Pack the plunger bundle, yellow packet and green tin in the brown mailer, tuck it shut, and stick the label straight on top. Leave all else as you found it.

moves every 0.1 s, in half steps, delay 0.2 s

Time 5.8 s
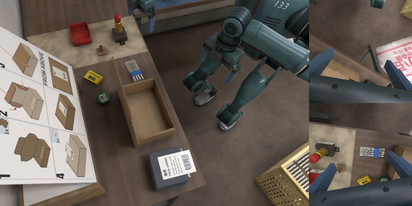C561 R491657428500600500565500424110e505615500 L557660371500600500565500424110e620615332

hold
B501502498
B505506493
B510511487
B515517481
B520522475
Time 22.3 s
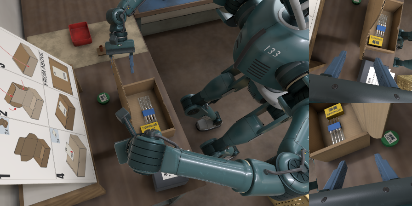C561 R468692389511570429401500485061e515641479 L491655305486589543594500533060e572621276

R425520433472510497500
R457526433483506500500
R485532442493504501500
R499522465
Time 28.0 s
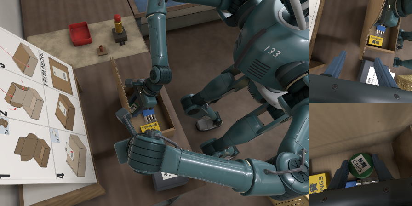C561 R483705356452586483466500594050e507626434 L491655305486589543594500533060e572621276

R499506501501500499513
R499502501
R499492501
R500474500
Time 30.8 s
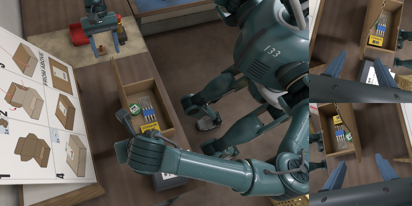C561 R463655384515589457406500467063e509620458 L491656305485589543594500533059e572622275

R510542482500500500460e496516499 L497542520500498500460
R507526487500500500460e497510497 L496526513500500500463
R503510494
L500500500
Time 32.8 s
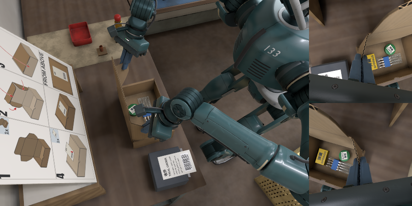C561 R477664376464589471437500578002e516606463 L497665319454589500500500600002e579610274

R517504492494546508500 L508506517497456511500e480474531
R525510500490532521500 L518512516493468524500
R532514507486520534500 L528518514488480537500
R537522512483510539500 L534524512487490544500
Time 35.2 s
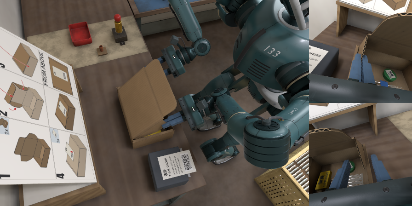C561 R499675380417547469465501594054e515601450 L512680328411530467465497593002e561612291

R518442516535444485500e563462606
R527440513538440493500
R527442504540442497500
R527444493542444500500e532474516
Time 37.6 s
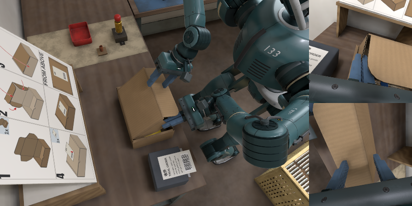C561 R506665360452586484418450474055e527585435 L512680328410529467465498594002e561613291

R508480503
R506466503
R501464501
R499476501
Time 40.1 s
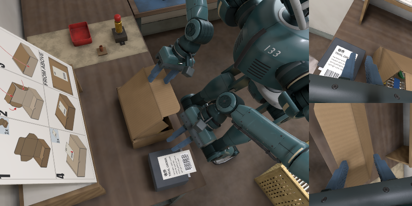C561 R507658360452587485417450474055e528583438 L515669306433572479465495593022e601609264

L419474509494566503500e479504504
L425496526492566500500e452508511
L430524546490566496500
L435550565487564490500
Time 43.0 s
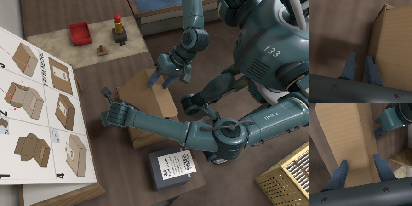C561 R505668360453587484418450472055e525587435 L471697344487591540595500532021e550637302

R486548497e490516476
R486540497
R492532497
R499528499
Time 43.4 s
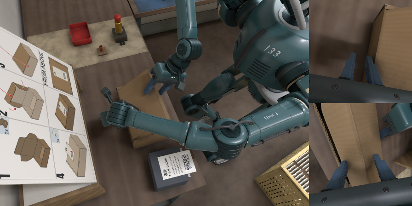C561 R503678359453587484418451472056e522590431 L471697344487591540595500532021e550636302

R503526500500500500497
R506522503501500499508
R510518504503500489500
R513512504506500483500
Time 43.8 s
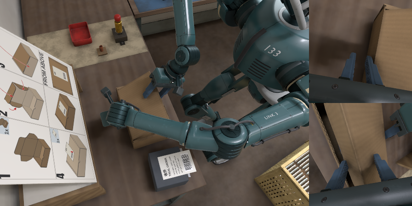C561 R503683359452587484418450472055e521592429 L471697344487591540595500532021e550637302

R508506503504500487500
hold
hold
hold
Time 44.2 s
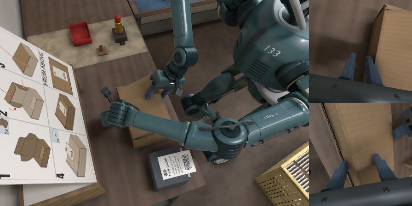C561 R505684360459590486415457471056e520594430 L471697344487591540595500532022e550637302

hold
Re500502500 Le501520496
Le506536494
Le503538497
L500502500e501538501
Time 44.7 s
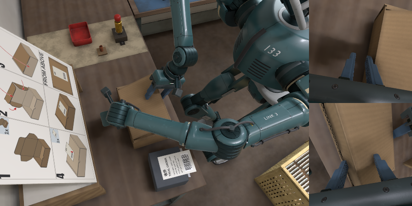C561 R505684360459590486415457471056e520594429 L471697344487591540595500532022e550640301

Le501542504
Le501538507
Le501538510
L500502500e501538513
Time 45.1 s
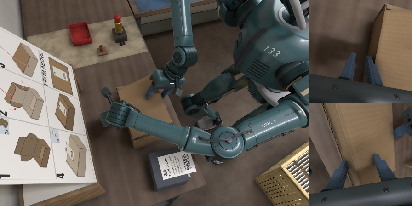C561 R505685360460590486414457471056e520594430 L471697344487591540595500532022e551649302

Le501536516
L501502501e500534517
Le500534520
L501502501501500499500e500534525
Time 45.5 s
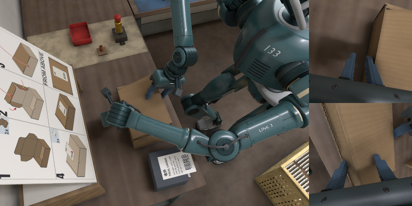C561 R505685360460591486414458471056e520594430 L471697344486591540595500532022e551656305

Le500530528
Le500528528
R500502500499500499504 L499502499499500501500e500524525
R507508504500500494500 L492484469494500511500
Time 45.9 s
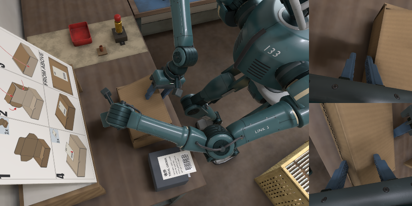C561 R505684360460591486414458471056e520594430 L471697343487590541595500532021e551663311

R514516509504500487500 L485462433489500523500
R517520509510500476500 L492452404483500534500
R513520507514500463500 L506456390479502541500
R508520506516500459500 L522464388479502541500e566536416
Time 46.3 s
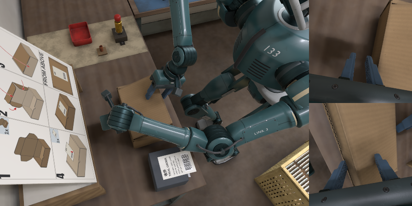C561 R507686361466593488412464470060e518596431 L469691334476591535594513531022e555665303

R507520504513500462500 L535468396480502537500e573536423
R504518504510500470500 L557476410484502530500e582536427
R503518503507500476500 L578482425489502523500
L594486435491502517500
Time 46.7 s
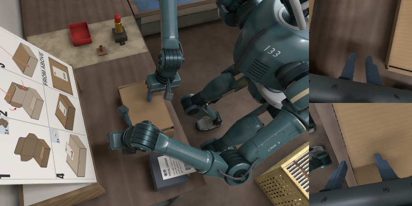C561 R508690361492600497406492468060e513605431 L476684310451584521586544525022e571673286

R500504503 L601492443493502513500
R493478504501502499500 L605492444494502511500
R483452508 L606492445496502513500e622508455
R459454515 L605494450496502518500e633512470
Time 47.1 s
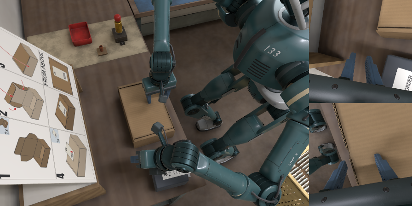C561 R509691362500600499406500467060e512607432 L497681297441579517580556521022e595677272

R438476522 L601498457496504521500e643508482
R433492524 L582500472494506525500e640500494
R442494521 L564500490496508530500
R448494521501500501500 L557502500498508533500e606538544
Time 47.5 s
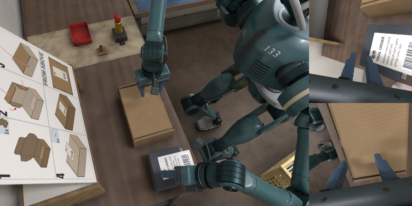C561 R498683365500600499405500468060e512607437 L519679287430570515571568516022e625679267

R442494524 L561506507497510542500e600584595
R432494525 L568510515497514554500e610594634
R448496521 L569516522495514558500e605574649
R477498508 L566520527495512555500e585554649
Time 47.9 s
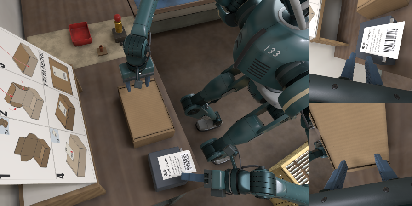C561 R486681370500600500405500468060e511609439 L532680288414547520549587508022e648692285

R496500501 L548536540497508542500e554540637
L517562559500504525500e526530615
L497562557e508520576
L496532530e503508534
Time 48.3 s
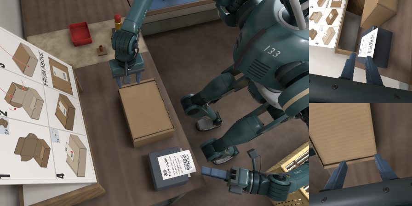C561 R481681372500600500405500468060e511610439 L544686296405515527516599503022e661701314

L499508507500500500500e501502507
hold
hold
L484496498
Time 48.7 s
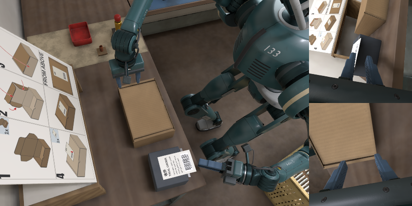C561 R481681372500600500405500468060e511610439 L543692302404512527514599503022e662702319

L467494496
L460494491
L463496491
L479498496
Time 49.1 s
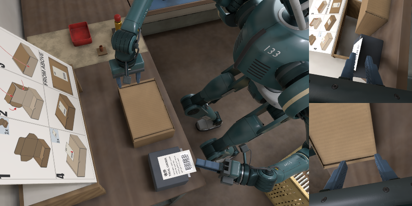C561 R481681372500600500405500468060e511610439 L538691301405512527514599503022e657704314

hold
hold
R500500500500500500460 L500500500500500500478
R500500500500500500460
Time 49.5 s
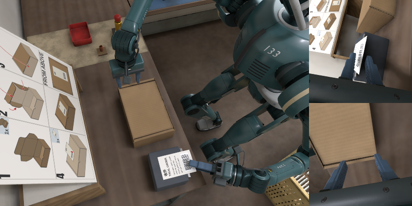C561 R481681372500600500405500468060e511610439 L535691300405512527514599504022e654705312

R500500500500500500464
hold
hold
hold
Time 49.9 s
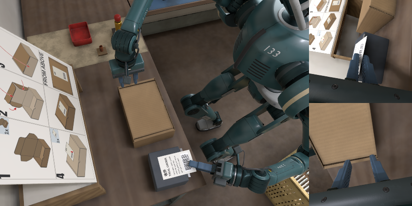C561 R481681372500600500405500468031e511610439 L535690300404512527513599503002e654705312

hold
L501508499e517482472
Le531460444
L500506497e534448429
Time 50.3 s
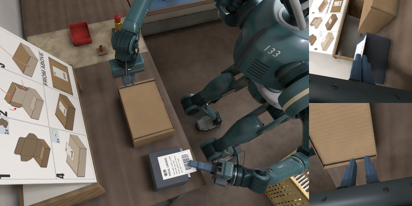C561 R481681372500600500405500468018e511610439 L535690300404511527512599503000e655704310

L500506497500500497500e529444427
Le522442428
Le516440431
Le510440436
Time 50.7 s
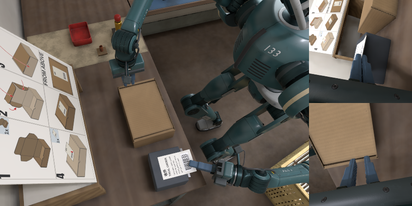C561 R481681372500600500405500468018e511610439 L535690300404511527512599503000e661693296

Le505442442
Le500448449
Le497456458
L500504497e496460465
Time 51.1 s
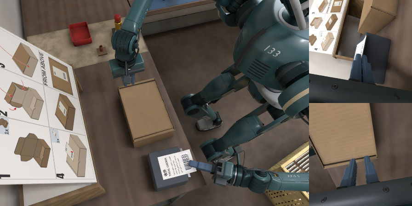C561 R481681372500600500405500468018e511610439 L535690300404511527513599503000e662682285

Le495466472
L497498497
L494486497
L490466496
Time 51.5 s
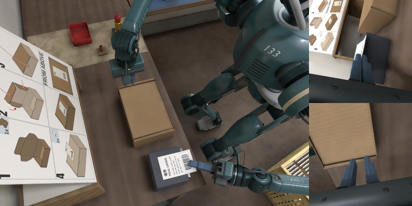C561 R481681372500600500405500468018e511610439 L535690300404512527513599503000e662675279

L486452494
L486444497
L486444500
L486462508
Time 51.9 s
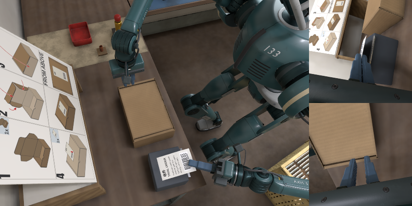C561 R481681372500600500405500468018e511610439 L533682300405513527514599503000e658663270

L487484518
L489494523500498503500
L489498523
L487498524
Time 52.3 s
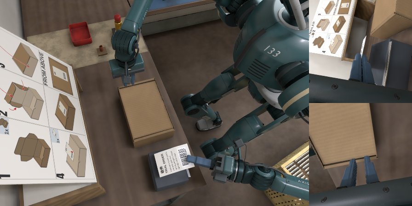C561 R481681372500600500405500468018e511610439 L530676302405513527514599504000e651652263

L490498521
L491498520
L489500525
L484500535
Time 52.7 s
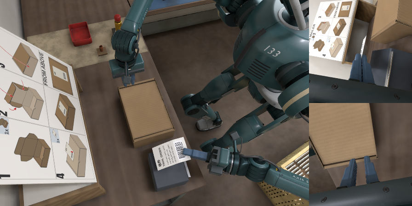C561 R481681372500600500405500468018e511610439 L528675307404512526513599504000e645648260

L483500539
L484500541500500500500e463528497
L484500541e453512493
L483500539e446502491
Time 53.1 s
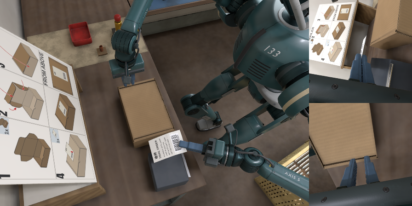C561 R481681372500600500405500468018e511610439 L525675313404512525513599504000e639656260

L481500541e441498491
L483500542e438498494
L483502542e436500498
L481502547500498500500e429502500
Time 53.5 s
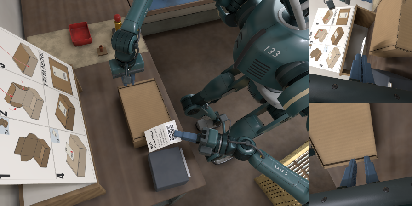C561 R481681372500600500405500468018e511610439 L521675322404512525513599504000e626657258

L473502563e398504508
L463502585500498500500e368508520
L460502593500498497500e357508537
L461502595500498497500e363506552
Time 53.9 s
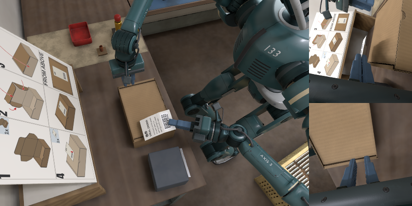C561 R481681372500600500405500468018e511610439 L515676334403511523513599504000e605658260

L460502593500496500500e371506563
L463502587e384496570
L478502555e429490548
hold
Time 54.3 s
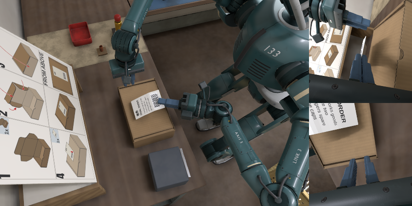C561 R481681372500600500405500468018e511610439 L506677356403512521513599504000e576659273

hold
hold
L497522497e499498501
R503500497 L497544494e496496501
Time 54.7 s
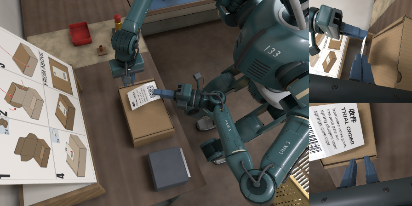C561 R481681372500600500405500468018e511610439 L505677359403512521513599504000e574658275

R513502479 L501544496e491494506
R526506458500502500500 L504534499e489494508
R530512439 L504526501e491500506
R527520431 L506522503
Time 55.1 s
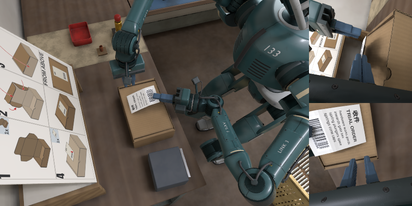C561 R483681369500600500405500468018e511610435 L505684358403512521513599505000e572657276

R519526442 L504518501
R513530462 L503514500
R507528482
R500522494
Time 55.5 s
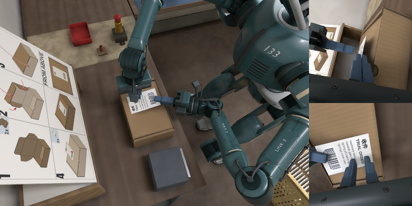C561 R488686356500600500405500469018e511614424 L506689358403512521513599505000e572659277

R499516499
R500514500
hold
hold
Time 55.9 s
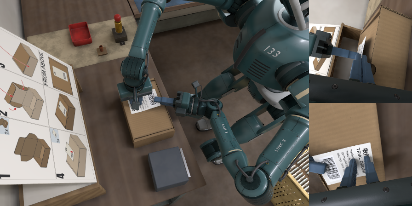C561 R488690355500600500405500469018e511616423 L506689358403512521513599505000e572659277

L501500501500500500500
hold
L500500500500500500512
hold
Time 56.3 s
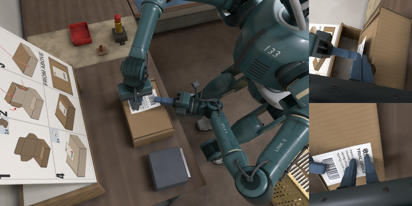C561 R488690355500600500405500469018e511616423 L506689358403512521514599504000e572659277

hold
hold
hold
L503506500
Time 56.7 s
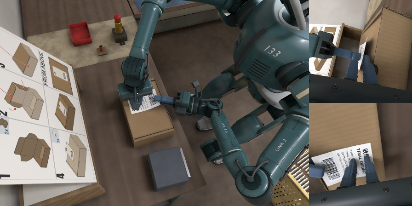C561 R488690355499600500405499469018e511616423 L506688358403512521513599504011e572658277

L504504501
L517502506
L531498509
L541496510
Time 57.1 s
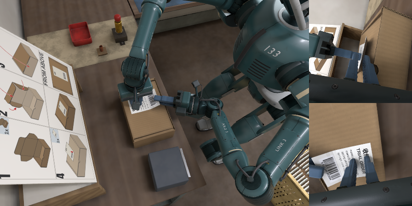C561 R488690355499600500405499469017e511615424 L506688358403512521513599504011e572658277

R501506501 L542494497
R501492501e503488500 L537486458
R508476503 L532478418
R528466509 L526472398
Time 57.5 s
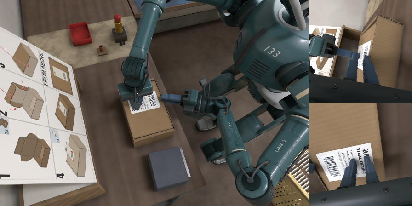C561 R488690355500600500405499469018e511615424 L515687358403513521514599504012e576658273

R549472516 L522472394
R558492519 L518472393
R555512519 L516470394
R537526512 L516470394
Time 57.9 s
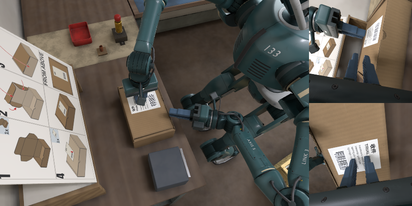C561 R496685357500600500405500469018e512608428 L520681336403512521514599505012e603647258

R514530506 L516470394
R504526501 L518472393
R500518500 L516474400
L510484439499500499500
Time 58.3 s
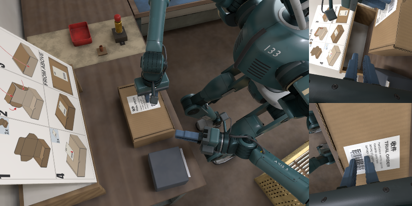C561 R502690359500600500405500469018e512609429 L524674314403512521513599505012e633640257

L502496479
R500506500
hold
L500500500
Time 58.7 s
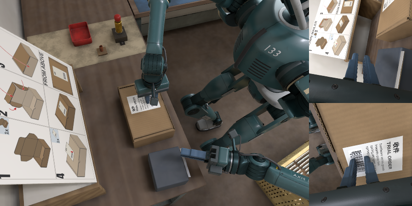C561 R502691359500600500405500469017e512610429 L526671303403513521514599504012e641640259

hold
R499482499499500499540 L500500500500500500540
R497442497500500497540 L500500500500500500540
R493408496500500500540e518458507 L500500500500500500540
R487398493500500500540 L500500500500500500540
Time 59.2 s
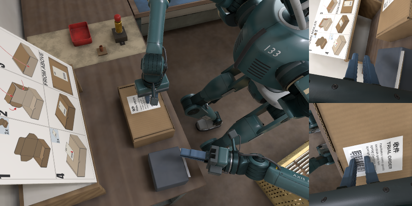C561 R502688359500600500405500469022e512608430 L526671303403513521514599504020e642640259

R482400490500500500534 L500500500500500500536
R480402489
R486424491
R493464496
